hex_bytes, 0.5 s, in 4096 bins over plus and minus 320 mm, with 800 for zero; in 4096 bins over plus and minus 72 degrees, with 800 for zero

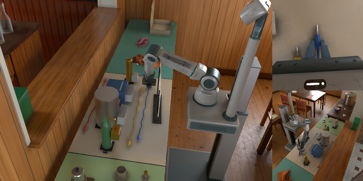R 145 1284 1787, 7 87 49, 99 1 -16, 16. Base. Camera 2045, 2 60 80, 100 -3 0

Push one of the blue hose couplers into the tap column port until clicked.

95E77D7288A0779656FFE800800800
